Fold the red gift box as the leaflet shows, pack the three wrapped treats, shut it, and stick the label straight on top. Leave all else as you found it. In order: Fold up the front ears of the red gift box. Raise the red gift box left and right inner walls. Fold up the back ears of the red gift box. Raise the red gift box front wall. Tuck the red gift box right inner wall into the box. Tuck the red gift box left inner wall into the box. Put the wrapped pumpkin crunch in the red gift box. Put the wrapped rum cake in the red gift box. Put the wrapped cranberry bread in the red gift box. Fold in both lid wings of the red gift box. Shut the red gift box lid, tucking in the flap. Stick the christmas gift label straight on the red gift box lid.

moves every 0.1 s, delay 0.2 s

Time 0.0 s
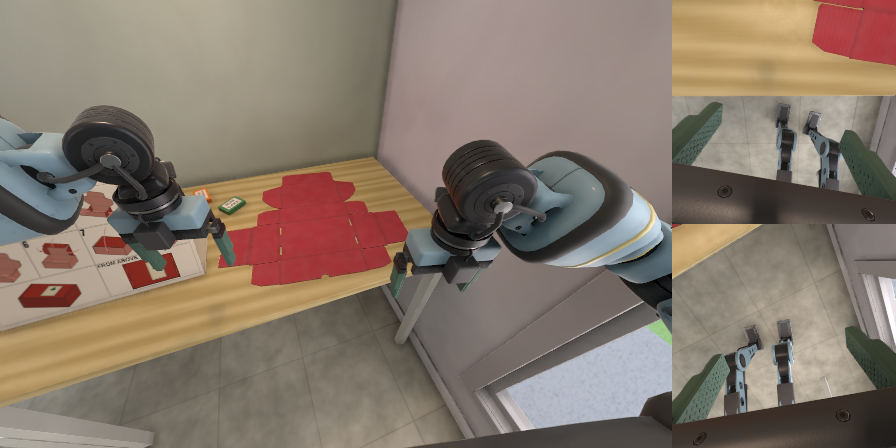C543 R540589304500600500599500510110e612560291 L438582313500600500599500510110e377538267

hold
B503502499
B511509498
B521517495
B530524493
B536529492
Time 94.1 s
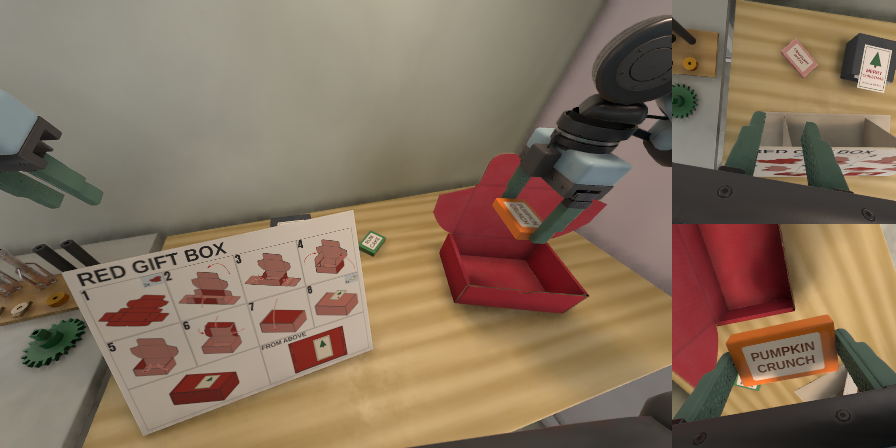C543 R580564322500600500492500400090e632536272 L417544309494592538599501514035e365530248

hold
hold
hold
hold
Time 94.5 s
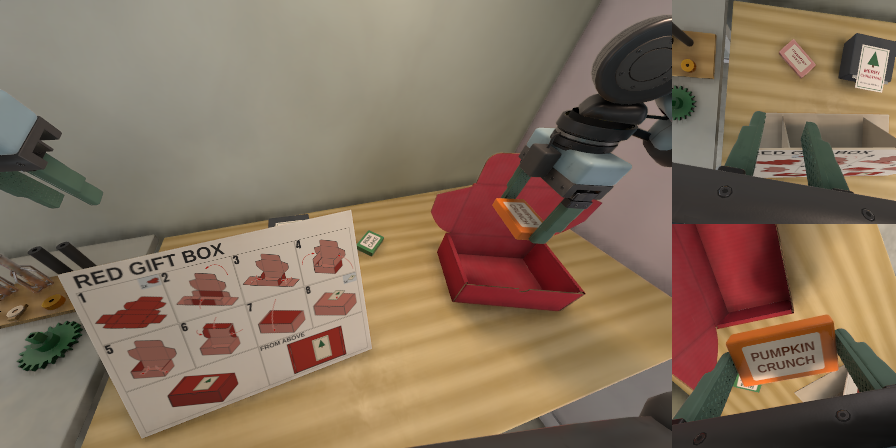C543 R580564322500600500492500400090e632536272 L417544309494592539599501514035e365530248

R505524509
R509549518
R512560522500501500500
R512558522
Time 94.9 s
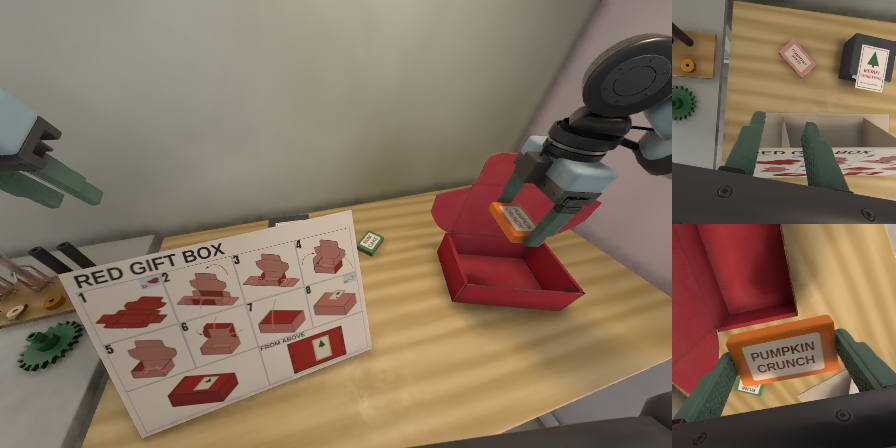C543 R582574326500600499492499400090e633540272 L417544309494592539599501514035e366530248

R511559520e501516499
R508556516500501501500e499514501
R505536510
R502513503501500500500
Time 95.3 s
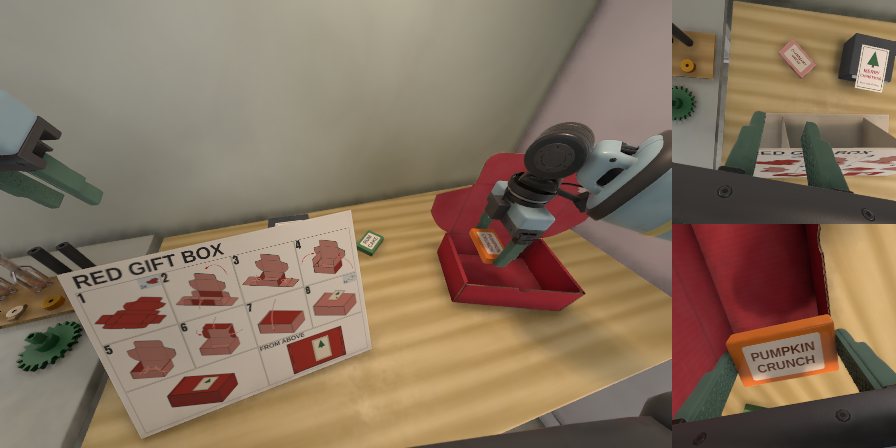C543 R586599334500600499491499400090e632548272 L417544309494592539599501514035e365530248

hold
hold
hold
R500500501
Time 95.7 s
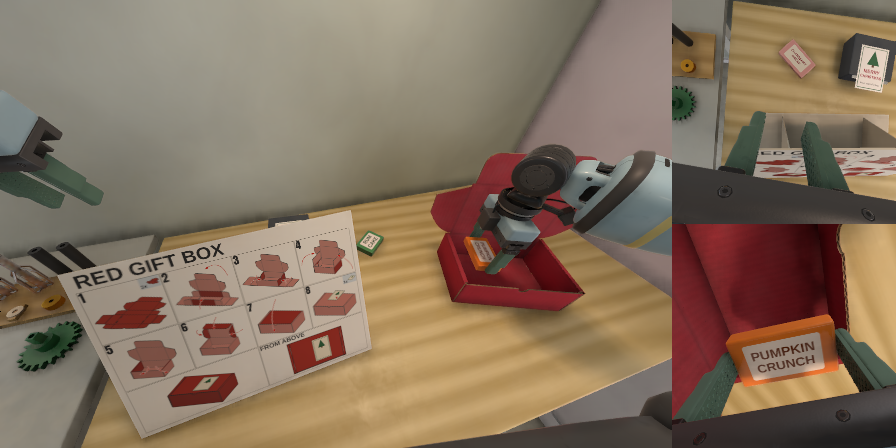C543 R587603335500600500491500400090e632549272 L417544309494592539599501514035e365530248

R501508503 L500500500500500500540
R502523506500501500500 L500500500500500500540
R503536506 L500500500500500500540
R501541503 L500500500500500500527
R500538501
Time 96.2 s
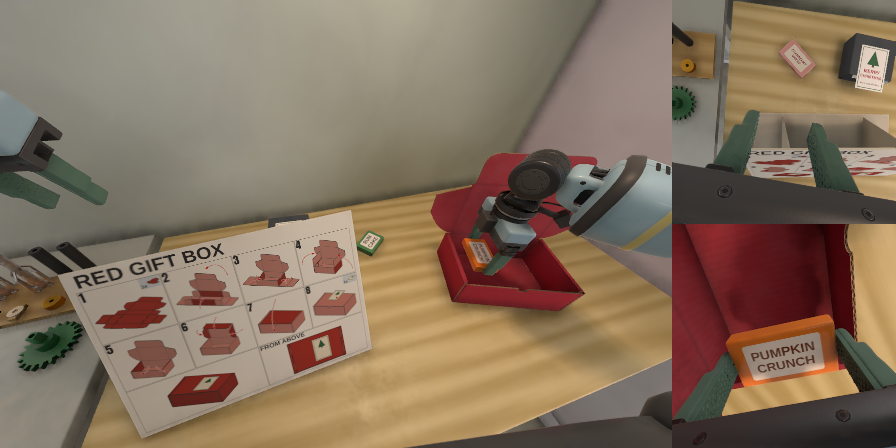C543 R587609337500600500490500401090e631552273 L417544309494592539599501514061e365530248

R500532500
R500523500500501500500 L500500500
R500515500
R500508500
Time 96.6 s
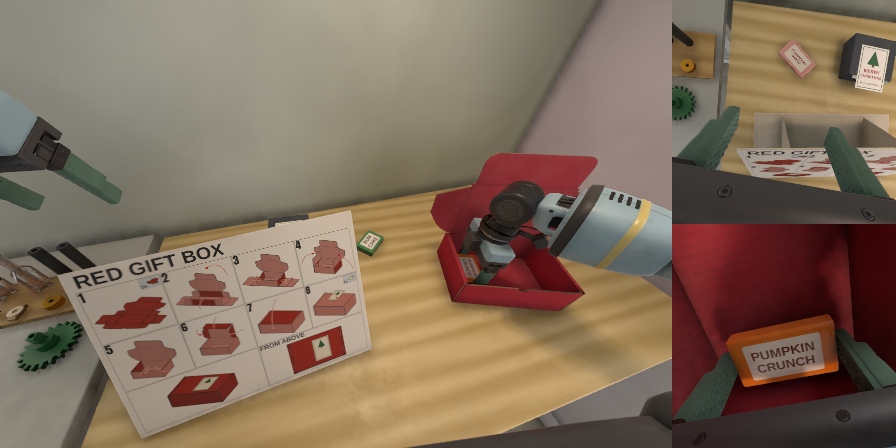C543 R588625337500600500490500401090e630557274 L417544309494592539599501514080e365530248

hold
hold
hold
R500500500
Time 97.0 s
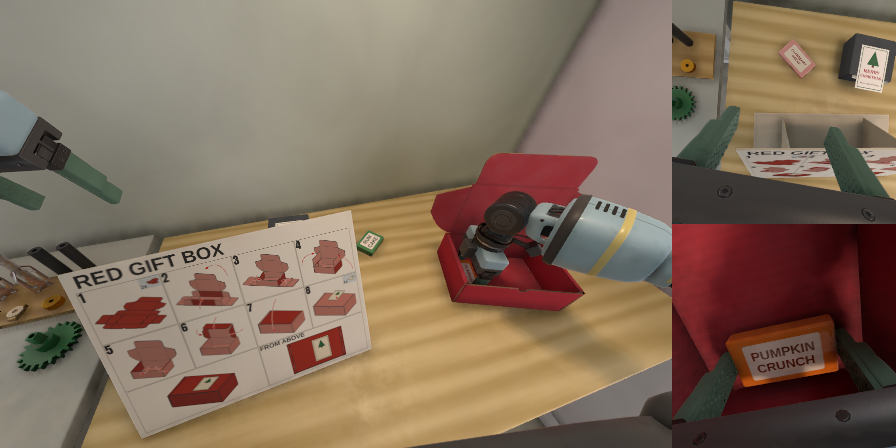C543 R588628337500600500489500401090e630558274 L417544309494592539599501514080e365530248

hold
L501500500
R501500500
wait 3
R500500500500500500510
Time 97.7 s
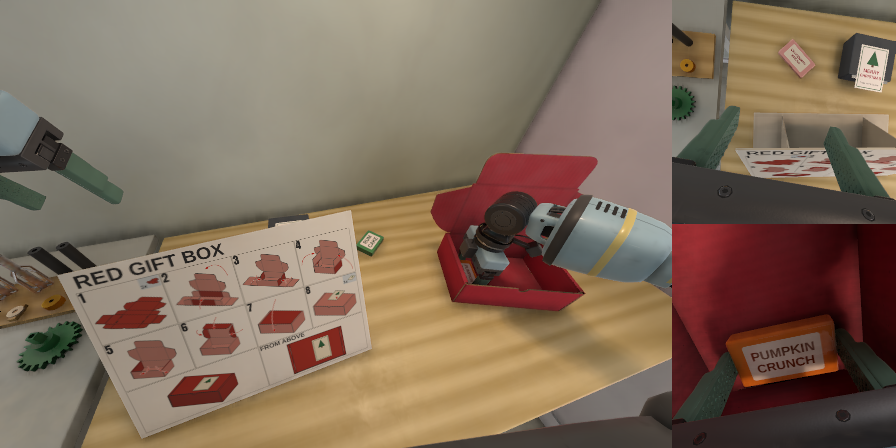C543 R588628337500600500489500401090e630558274 L418544309494592539599501514080e366530248

hold
hold
hold
R500497499
R500491499e502493499
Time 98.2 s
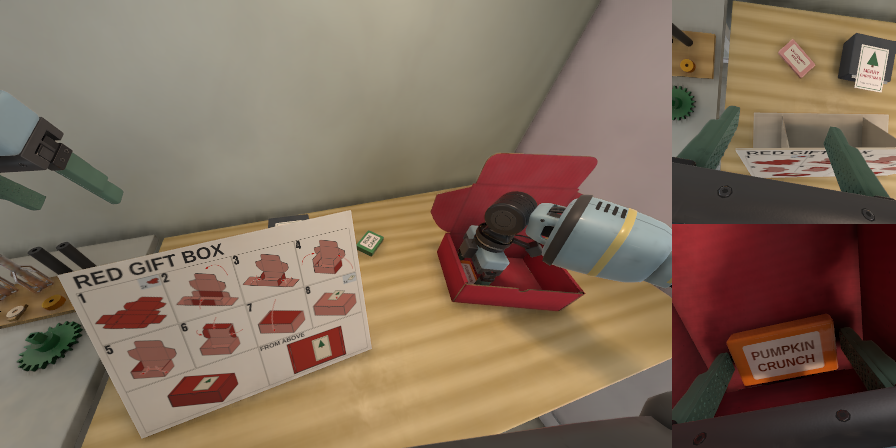C543 R588628337500600500489500401100e630558274 L418544309494592539599501514080e366530248

R500480500
R500467500
R500457500
R501451500
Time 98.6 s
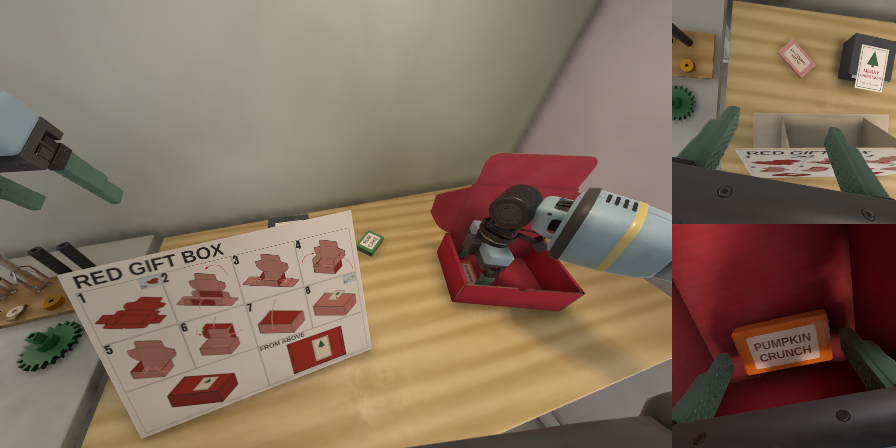C543 R588620337500600500489500401100e631554273 L418544309494592539599501514080e366530248

R493459498500492500500
R479477496499478499500
R469492496499468498500e488495516
R467497498499464498500
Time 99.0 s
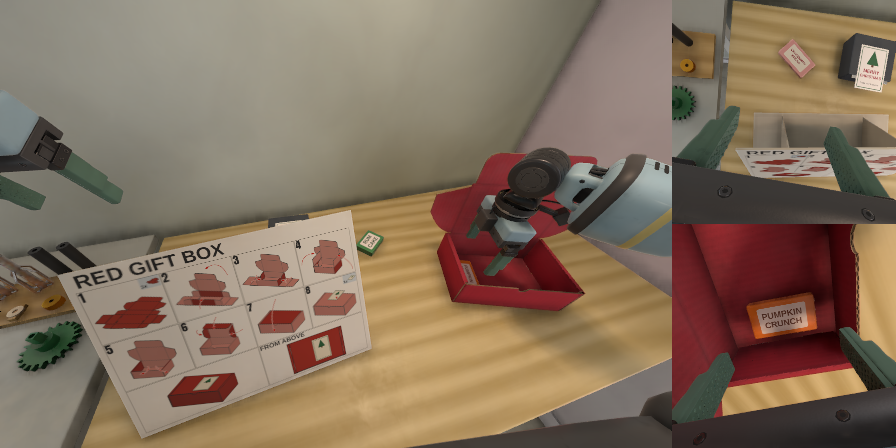C543 R584604336500600499504499400100e631550275 L418544309494592539599501514080e365530248

R468498500499464498500
R468499503499465499500
R468500506499465499500
R468501508498465499500e476500522
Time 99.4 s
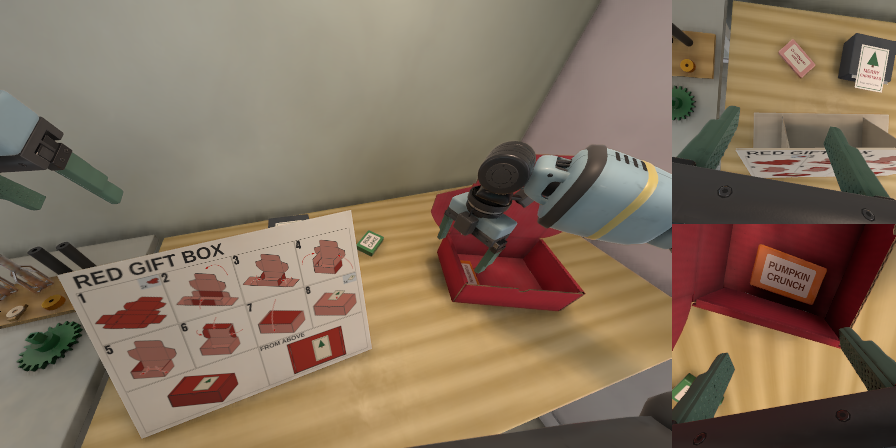C543 R570602336503600498554497416100e624549283 L418544309494592539599501514080e366530248

R468502511498465500500e474498522
R468503513499464501500e474499520
R470504515499464501500
R471505516499465500500
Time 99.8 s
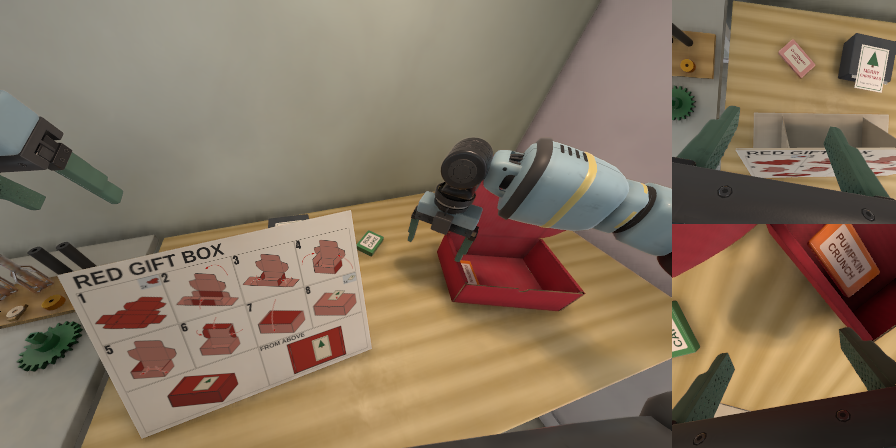C543 R556603341504600497589495454100e613549292 L418544309494592539599501514080e366530248

R471506518500465501500
R472507520500465502500
R474508521500464502500
R475510521500464502500e470502513
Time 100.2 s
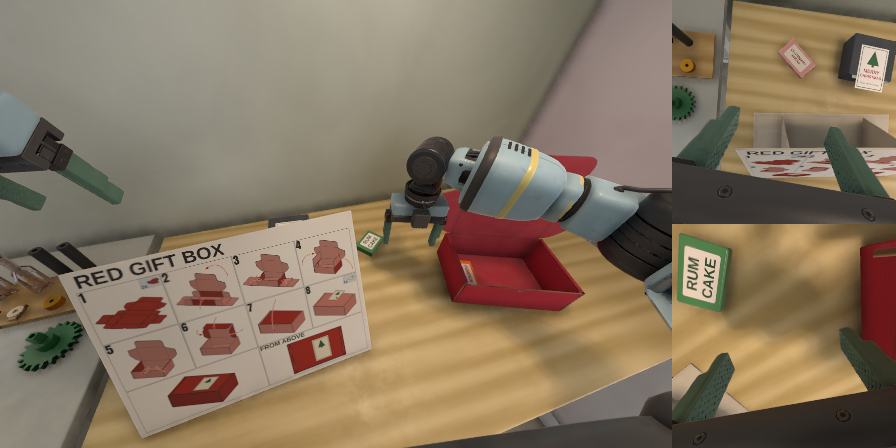C543 R544606349504600497600496505100e600551299 L418544309494592539599501514080e366530248

R477510522501465502500e472501511
R480511522501465502500e472504509
R483512522502464502500e474506507
R486513521502464502500e477505505
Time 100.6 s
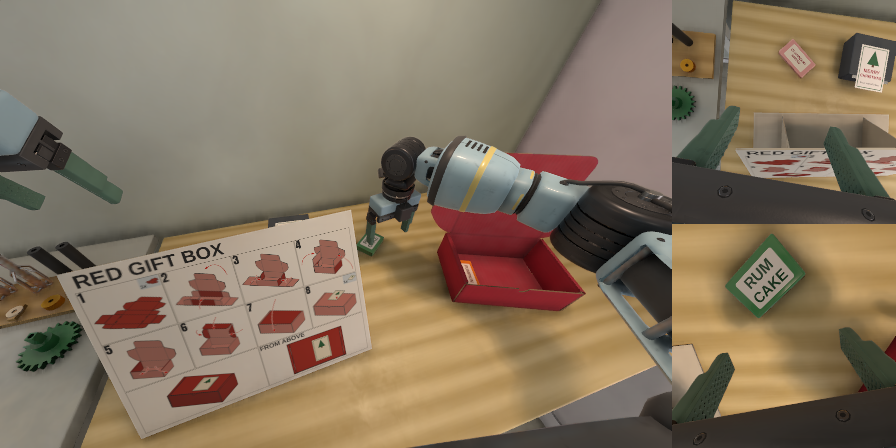C543 R534610358502600498584499555100e588552304 L418544309494592538599501514080e366530248

R491511516502472502500e483504504
R496505508501486501500
hold
L500500500
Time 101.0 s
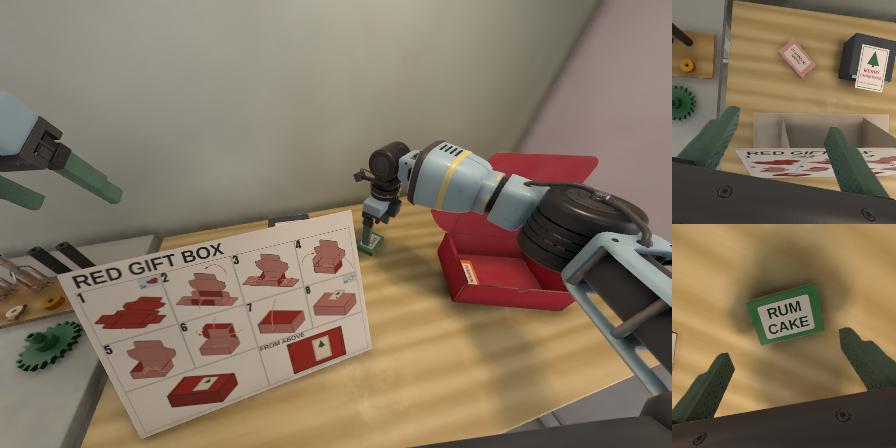C543 R530614364500600500557500582100e580554306 L418544309494592539599501514080e366530248

hold
R499508502500500500503
R496521507
R495530508
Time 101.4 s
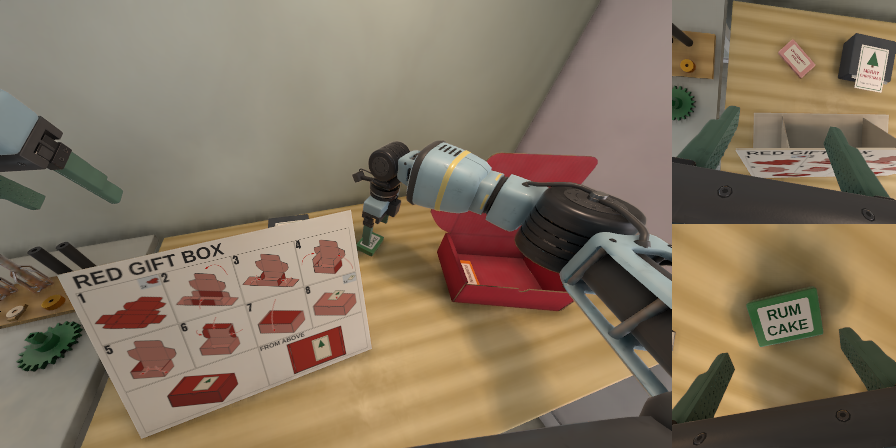C543 R530615365500600500556500583102e580554306 L418544309494592539599501514080e366530248

R496529505
R499524501
R500516500
R500509500
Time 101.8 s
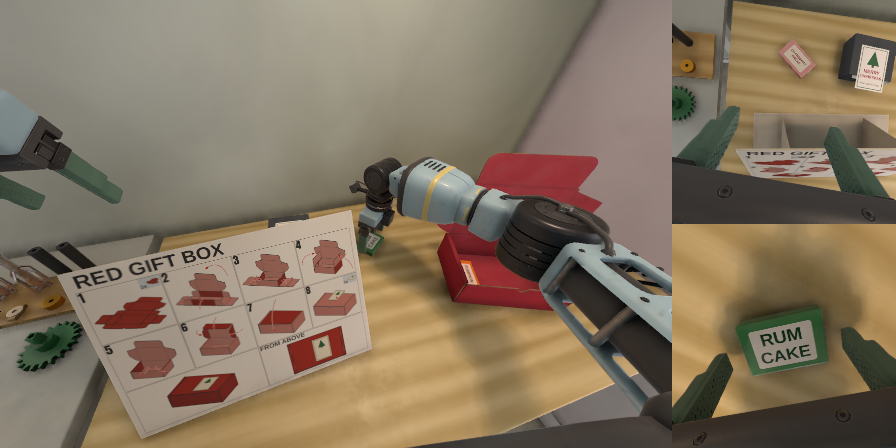C543 R529627367500600499556500583103e574560305 L418544309494592539599501514080e366530248

hold
hold
hold
R501500500500500500497
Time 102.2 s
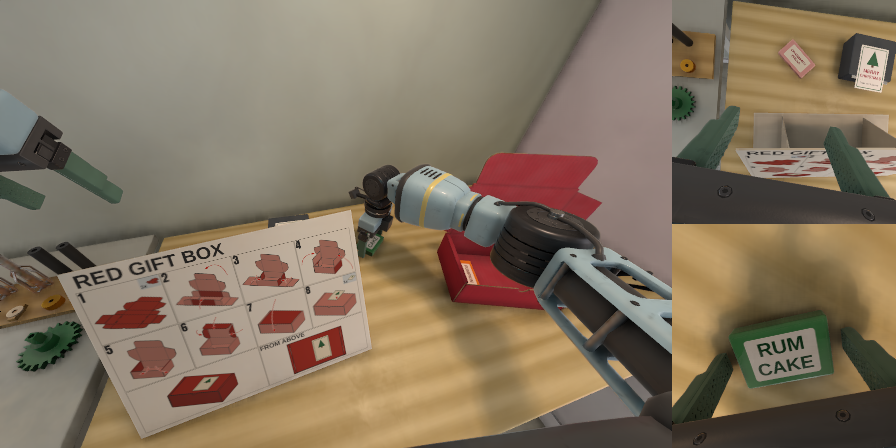C543 R529629367500600500556500583103e574562305 L418544309494592539599501514080e366530248

hold
R500500500500500500497
hold
R500500500500500500497
hold
